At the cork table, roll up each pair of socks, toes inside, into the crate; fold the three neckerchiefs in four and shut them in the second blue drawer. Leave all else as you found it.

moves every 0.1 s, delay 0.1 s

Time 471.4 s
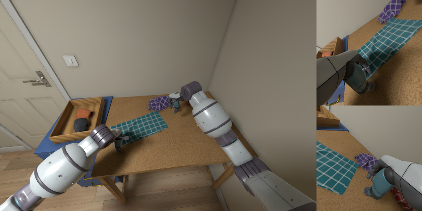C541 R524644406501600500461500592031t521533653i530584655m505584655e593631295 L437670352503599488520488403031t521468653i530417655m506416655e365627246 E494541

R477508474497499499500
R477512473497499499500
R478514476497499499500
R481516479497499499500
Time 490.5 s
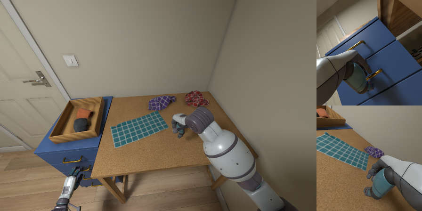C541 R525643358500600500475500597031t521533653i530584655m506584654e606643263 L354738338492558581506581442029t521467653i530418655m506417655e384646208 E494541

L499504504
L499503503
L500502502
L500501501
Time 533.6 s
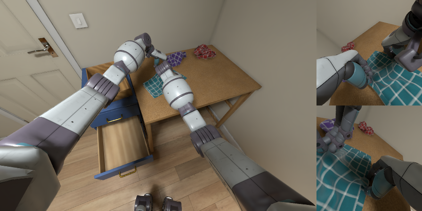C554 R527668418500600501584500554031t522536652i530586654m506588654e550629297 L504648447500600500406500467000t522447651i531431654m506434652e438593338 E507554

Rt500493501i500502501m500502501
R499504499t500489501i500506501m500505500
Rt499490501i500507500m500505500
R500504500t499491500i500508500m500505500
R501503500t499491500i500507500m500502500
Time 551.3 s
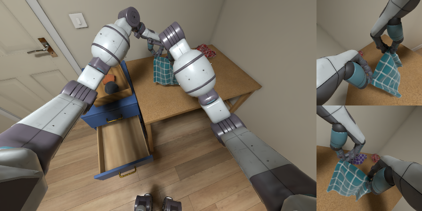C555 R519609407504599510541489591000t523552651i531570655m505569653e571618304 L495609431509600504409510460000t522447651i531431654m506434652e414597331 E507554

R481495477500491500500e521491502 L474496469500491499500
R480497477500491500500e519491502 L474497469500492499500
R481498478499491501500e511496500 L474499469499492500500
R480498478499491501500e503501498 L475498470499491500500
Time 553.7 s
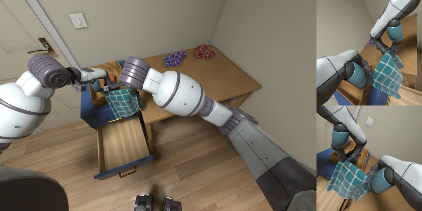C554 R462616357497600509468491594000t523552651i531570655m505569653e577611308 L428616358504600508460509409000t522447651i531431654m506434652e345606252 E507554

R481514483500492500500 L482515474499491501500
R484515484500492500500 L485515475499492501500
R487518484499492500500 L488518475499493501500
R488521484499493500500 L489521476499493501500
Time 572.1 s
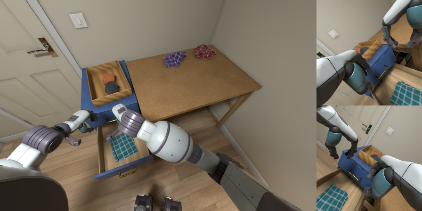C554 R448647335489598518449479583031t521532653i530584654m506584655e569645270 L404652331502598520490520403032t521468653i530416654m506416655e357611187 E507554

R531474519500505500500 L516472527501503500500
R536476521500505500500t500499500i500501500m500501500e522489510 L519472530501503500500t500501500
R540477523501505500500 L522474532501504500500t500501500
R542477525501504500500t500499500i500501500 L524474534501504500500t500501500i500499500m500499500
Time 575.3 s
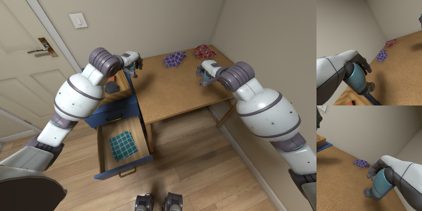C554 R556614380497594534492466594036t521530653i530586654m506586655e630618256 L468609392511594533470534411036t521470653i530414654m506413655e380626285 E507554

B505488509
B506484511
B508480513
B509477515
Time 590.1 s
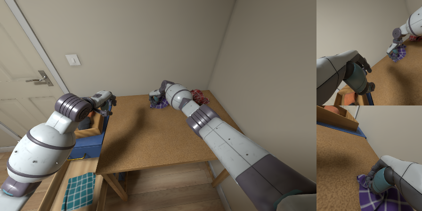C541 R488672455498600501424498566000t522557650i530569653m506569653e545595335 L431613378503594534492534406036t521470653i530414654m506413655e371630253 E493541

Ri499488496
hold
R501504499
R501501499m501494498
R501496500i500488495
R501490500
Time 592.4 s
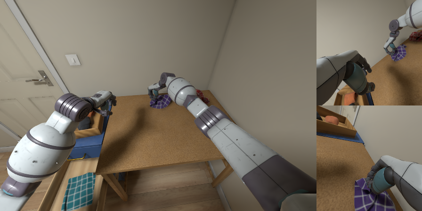C541 R488655453498600501425498566000t522556650i530568653m506569653e554596334 L431613378503594534492534406036t521470653i530414654m506413655e371629253 E493541

R505473498504503503500
R506469496504503504500
R505466495504503505500e527505494
R505465496504503505500
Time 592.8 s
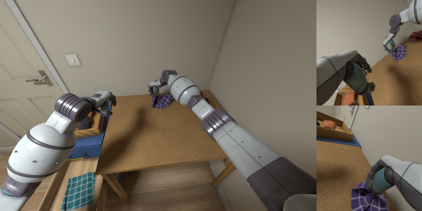C541 R489646452495600506427492568000t522556650i530568653m506569653e562599332 L431613378503594534492534406036t521470653i530414654m506413655e371629252 E493541

R505465495505503505500
R505467494505503505500
R506466494504503505500
R506465495504504505500
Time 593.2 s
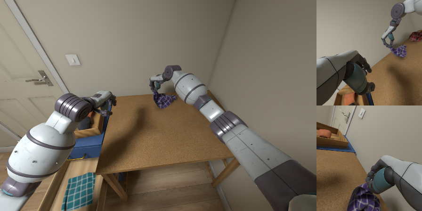C541 R491631450489598514431482570000t522556650i530568653m506569653e572601330 L431613378503594534492534406036t521470653i530414654m506413655e371629252 E493541

R505466494505504505500
R505467493505503505500
R505466493505503505500
R505466493505504505500
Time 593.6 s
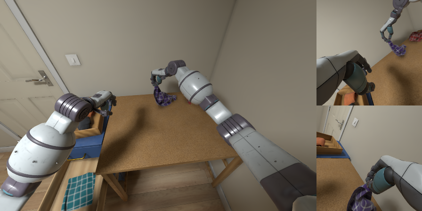C541 R493617448483596521436473572000t522556650i530568653m506569653e579602327 L431613378503594534492534406036t521470653i530414654m506413655e371629252 E493541

R505467492506504505500
R506467491506504505500
R505467489507504505500
R506467489507505505500
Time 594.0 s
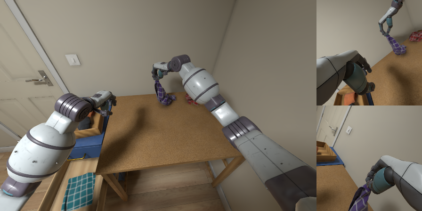C541 R494603445478593530442463572000t522556650i530568653m506569653e584604325 L431613378503594534492534406036t521470653i530414654m506413655e371629252 E493541

R505467489506505505500e512502494
R505467489506504504500
R506467489507504504500
R505468488507504505500
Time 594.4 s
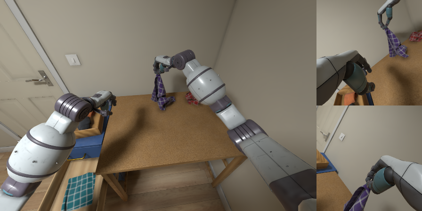C541 R497589441474588540450452572000t522556650i530568653m506569653e589605322 L431613378503594534492534406036t521470653i530414654m506413655e371629253 E493541

R505468488506505505500
R506467489506505504500
R506468489506504504500
R506468490506504504500
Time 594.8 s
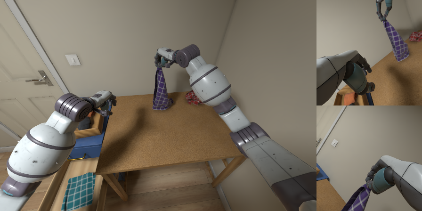C541 R499575437471582550458443570000t522556650i530568653m506569653e591607320 L431613378503594534492534406036t521470653i530414654m506413655e371629253 E493541

R505467490507504504500
R505467490507504503500
R505467490506504503500
R506467490506504503500
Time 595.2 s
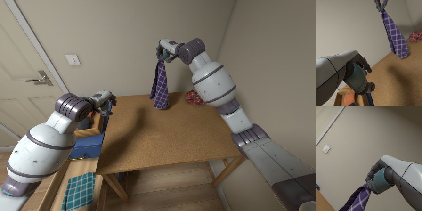C541 R501562433470575559465434567000t522556650i530568653m506569653e592608319 L431613378503594534492534406036t521470653i530414654m506413655e371629252 E493541

R506467490506504503500
R505468490507505502500
R505467490507505503500
R505468490506504503500
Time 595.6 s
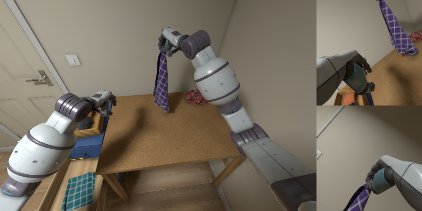C541 R504548429471569567472427563000t522556650i530568653m506569653e590607320 L431613378503594534492534406036t521470653i530414654m506413655e371629252 E493541

R505474492505503502500
R504482495503502501500
R502491498502501501500
hold
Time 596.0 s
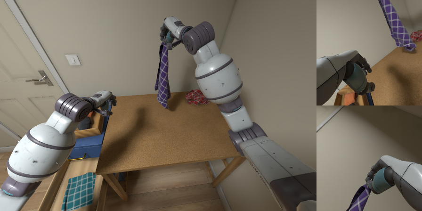C541 R505537426472563573477422558000t522556650i530568653m506569653e589607321 L431613378503594534492534406036t521470653i530414654m506413655e371629253 E493541

hold
hold
hold
hold
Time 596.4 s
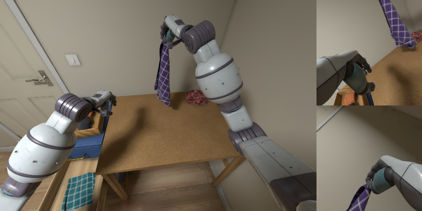C541 R506536426472562573478422558000t522556650i530568653m506569653e589607321 L431613378503594534492534406036t521470653i530414654m506413655e371629252 E493541

hold
hold
hold
hold
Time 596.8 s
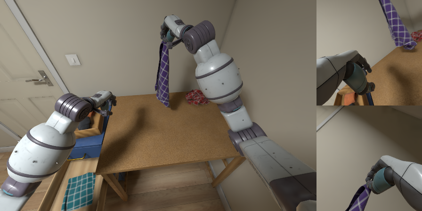C541 R506536426472562573477422558000t522556650i530568653m506569653e589607321 L431613378503594534492534406036t521470653i530414654m506413655e371629253 E493541

hold
hold
hold
hold
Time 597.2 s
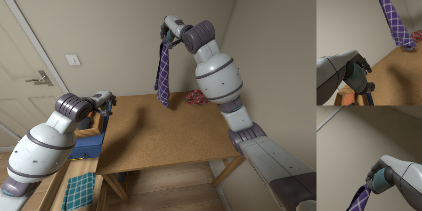C541 R506536426472562573477422558000t522556650i530568653m506569653e589607321 L431613378503594534492534406036t521470653i530414654m506413655e371629253 E493541

hold
hold
hold
hold
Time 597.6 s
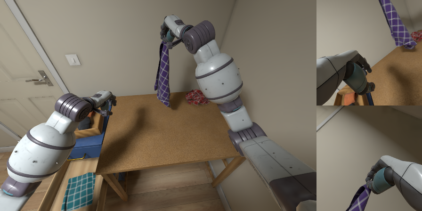C541 R506536426472562573477422558000t522556650i530568653m506569653e589607321 L431613378503594534492534406036t521470653i530414654m506413655e371629253 E493541

hold
hold
hold
hold
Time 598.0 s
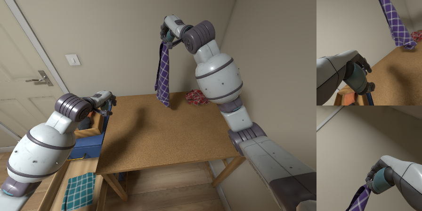C541 R506536426472562573477422558000t522556650i530568653m506569653e589607321 L431613378503594534492534406036t521470653i530414654m506413655e371629253 E493541

hold
hold
hold
hold
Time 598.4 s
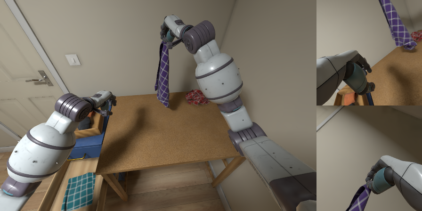C541 R506536426472562573477422558000t522556650i530568653m506569653e589607321 L431613378503594534492534406036t521470653i530414654m506413655e371629253 E493541

hold
hold
hold
hold
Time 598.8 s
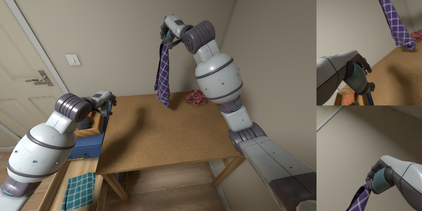C541 R506536426472562573477422558000t522556650i530568653m506569653e589607321 L431613378503594534492534406036t521470653i530414654m506413655e371629253 E493541

hold
hold
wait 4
R500500500499501500500 L502500501501499497500t500501500
R500499500498501501500 L503499502501497495500
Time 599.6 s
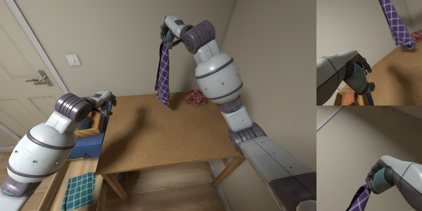C541 R506536426472562573477422558000t522556650i530568653m506569653e589607321 L431613378503594534492534406036t521470653i530414654m506413655e371629253 E493541

R499498500497501503500 L505499503502496492500
R499498500496501504500 L506498503503495490500i500499500
R498499500495501504500 L507499503503495489500
R499498500495501503500 L507499504503495490500
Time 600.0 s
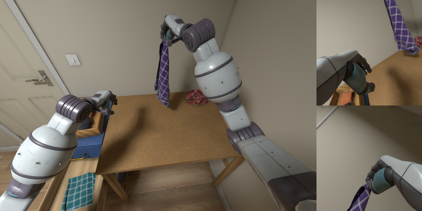C541 R505536426471564571481423561000t522556650i530568653m506569653e587606322 L434613379511592537501537407037t521471653i530413654m506413655e375633251 E493541

R499497500495501503500 L507498504503495490500
R499498501496501503500 L507499503503495490500t500501500m500499500
R499498501496501504500 L507499503503495489500
R499498500495501504500 L507499504503495489500
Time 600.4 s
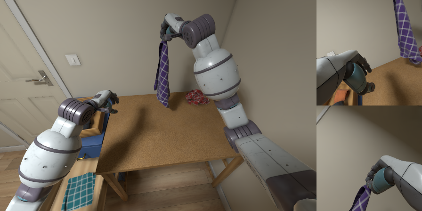C541 R505535426469567567485427567000t522556650i530568653m506569653e584605324 L437612380521589541513539409038t521471653i530413654m506413655e382639250 E493541

R499498500495501503500 L507499504503495489500
R499498500496501503500 L507499504503495490500
R500499501496501503500 L507499504503494490500
R499498500495501504500 L507499503503494490500
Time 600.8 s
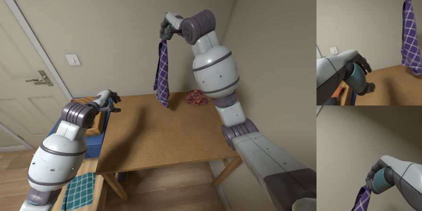C541 R504535426466570563490431571000t522556650i530568653m506569653e582604325 L440611382532583547525540412039t521472653i530413654m506412655e390644248 E493541

R499498500495501504500 L508499503503495489500
R499498500496501504500 L507499504503495489500t500501500i500499500
R499498500496501503500 L507500504503495490500
R499498500495501503500 L508499504503494490500
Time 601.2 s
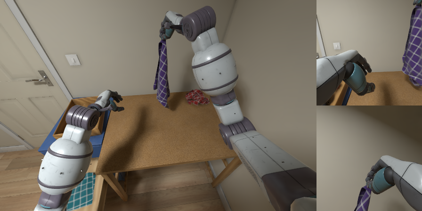C541 R504534426463572559494435576000t522556650i530568653m506569653e579603327 L443610384540575552538538416039t521472653i530412654m506412655e400650246 E493541

R499498501495501503500 L508499503503494489500
R499499501495501503500 L508499503503495489500m500499499
R499499501496501504500e498496503 L507499503503495490500m500499499
R499498500496501504500 L507499504503495490500m500499500e525508496
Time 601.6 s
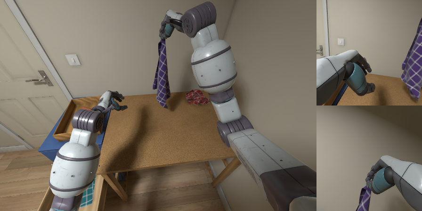C541 R503534426460574554498440580000t522556650i530568653m506569653e576602328 L446610385547567558550535420040t521472653i530412654m506412654e411654244 E493541

R499498500496501503500 L508500504503495489500e517505495
R499498500495501503500 L508500503503494489500e507503495
R499498500495501503500 L507499503503494490500e502502496
R499500500495501504500 L507500503503495490500e502501497
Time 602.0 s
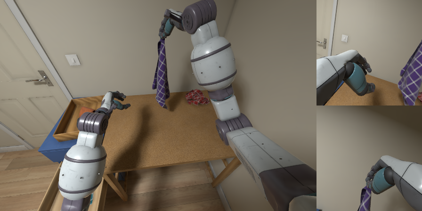C541 R503533426457575551502445583000t522556650i530568653m506569653e575600330 L450609387552557564560529426041t521472653i530412654m506411654e418657242 E493541

R499498501496501504500 L508499504503495489500e503501497
R500498501496501504500 L509500504503495489500t500501500i500499500m500499500e504501497
R500499500495501503500 L509500504503495489500e505502498
R499498500495501503500 L508500503503495490500e505502498
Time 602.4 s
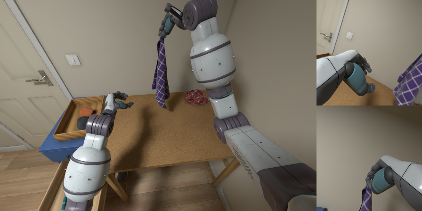C541 R502532426453575546506451587000t522556650i530568653m506569653e573599331 L453608389554546570569522431041t521472653i530412654m506411654e419657241 E493541

R498498500496501503500 L508499503502495490500e506501499
R499498500496501504500 L507500503502495489500e507501499
R499499500496501504500 L508499504503495489500e508501499
R499499501495501503500 L509501504503495489500e509502499
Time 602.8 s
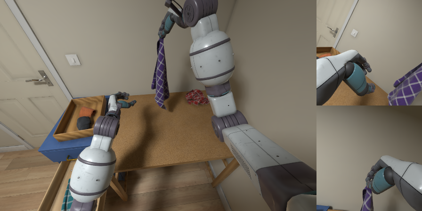C541 R502532426450576542510457590000t522556650i530568653m506569653e571598332 L456607391555536575577514437042t521473653i530411654m506410654e422658240 E493541

R499498501495501503500 L509499504503495490500e509502501
R499498501496501503500 L508500503503495490500e509502501
R499500500497501503500t502515494 L507500502502496492500e507501501
R500499500497500502500 L505499502502497494500e505500501
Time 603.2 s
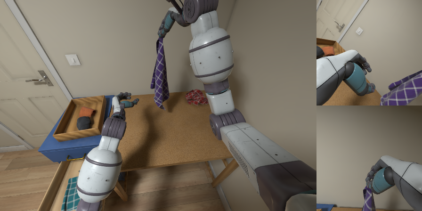C541 R501531426447576538513463592000t522556650i530568653m506569653e568597333 L460607392554524580582504443042t521473653i530411654m506410654e425659240 E493541

L503499501501498497500e502500501
Rm500494497
R500500500
hold
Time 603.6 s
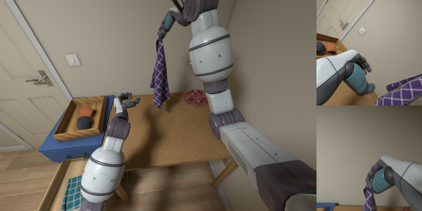C541 R501531426446576536513466593000t522556650i530568653m506569653e567596333 L461607393553520582584500446042t521473653i530411654m506410654e426659240 E493541

hold
hold
hold
hold
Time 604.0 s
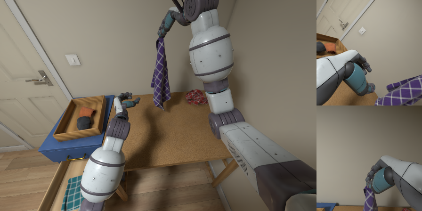C541 R501531426446576536513466593000t521556650i530568653m505569653e568596333 L461606393553520582584500446042t521473653i530411654m506410654e426659240 E493541

hold
hold
hold
hold
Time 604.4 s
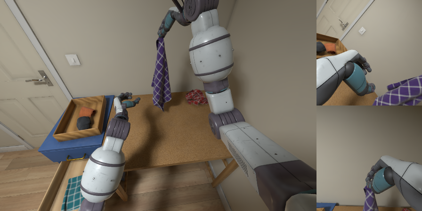C541 R501531426446576536513466593000t521556650i530568653m505569653e568596333 L461606393553520582584500446042t521473653i530411654m506410654e426659240 E493541

hold
hold
hold
hold
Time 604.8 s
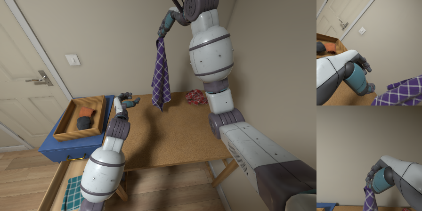C541 R501531426446576536513466593000t521556650i530568653m505569653e568596333 L461606393553520582584500446042t521473653i530411654m506410654e426659240 E493541

hold
hold
hold
hold
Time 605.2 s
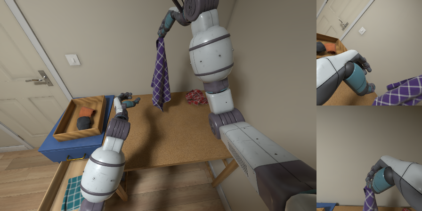C541 R501531426446576536513466593000t521556650i530568653m505569653e568596333 L461606393553520582584500446042t521473653i530411654m506410654e426659240 E493541

hold
hold
hold
L502499507500503499500e481494508
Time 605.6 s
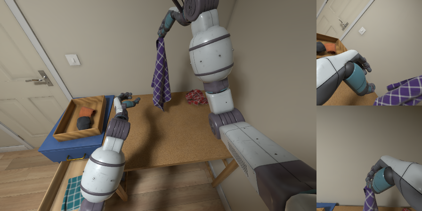C541 R501531426446576536513466593000t521556650i530568653m505569653e568596333 L461606393553520582584500446042t521473653i530411654m506410654e426659240 E493541

L504500514501507499500i500499500e464488516
L504500522501510499500i499500500m500501500e458484523
L505502526501512498500i500501500e463483524
L506499529501513498500t501498500e465481527
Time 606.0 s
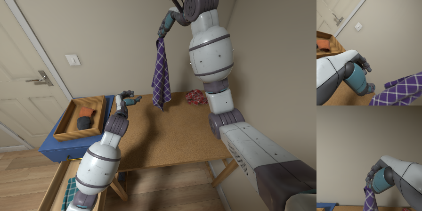C541 R501531426446576536513466593000t521556650i530568653m505569653e568596333 L463606399561518577578500438042t521473653i530410654m506411654e416655246 E493541

L508499528501513498500t501500500m500501500e466479528
L507500528501513498500t501499500e466477528
L507500528502513498500t500496500i500503500m500502500e466474529
L506499529502513499500t500501500i500499500m500501500e466470531
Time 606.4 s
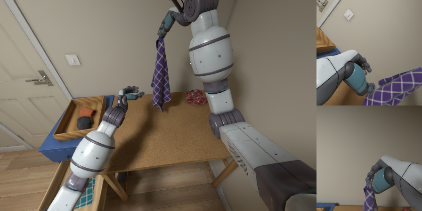C541 R501531426446576536513466593000t521556650i530568653m505569653e567596333 L467606410574515565566499425040t522472653i530412654m506412654e403647257 E493541

L506500528501513499500t500497500i500502500m500501500
L506500529501513498500t500501500i500500501
L506499528501513498500i500501500
L505500523501510499500
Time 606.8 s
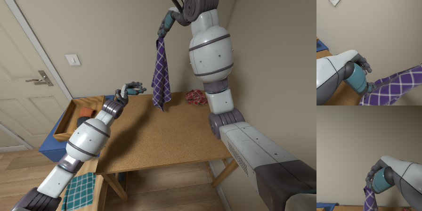C541 R501531426446576536513466593000t521556650i530568653m505569653e568596333 L471606421585511551551499414037t522471653i530413655m506413654e391635270 E493541

L502499516501507499500
L501501508
hold
hold
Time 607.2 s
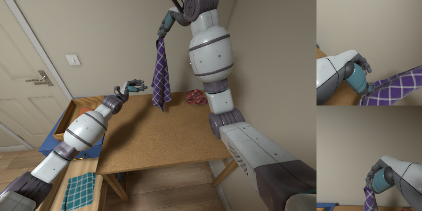C541 R501531426446576536513466593000t521556650i530568653m505569653e568596333 L473605426590509544544500410038t522471653i530413654m506413654e383624279 E493541

hold
hold
hold
L503500503
L506500506
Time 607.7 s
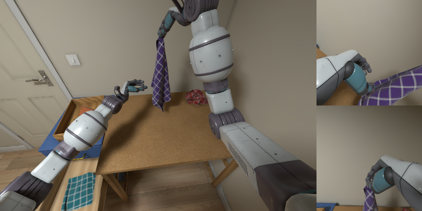C541 R501531426446576536513466593000t521556650i530568653m505569653e568596333 L473605426589510544544500410038t522471653i530413654m506413654e383624279 E493541

L511500510
L513501512500500501500
L515501511
L514500509
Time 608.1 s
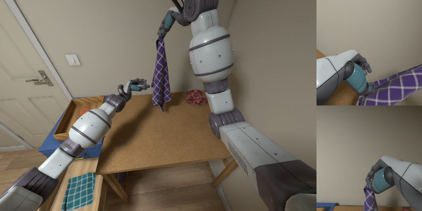C541 R501531426446576536513466593000t521556650i530568653m505569653e568596333 L477605430590510543544500410038t522471653i530413654m506413654e387623282 E493541

L516501507
L516501507
L517501506
L516501505
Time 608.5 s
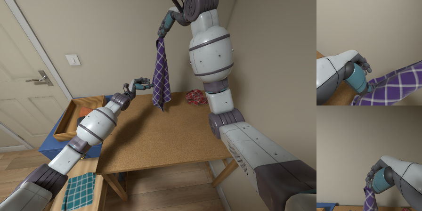C541 R501531426446576536513466593000t521556650i530568653m505569653e568596333 L484606433590510543544500410038t522471653i530413654m506413654e393625286 E493541

L514501504e511502506
L510501502
L505500501
hold
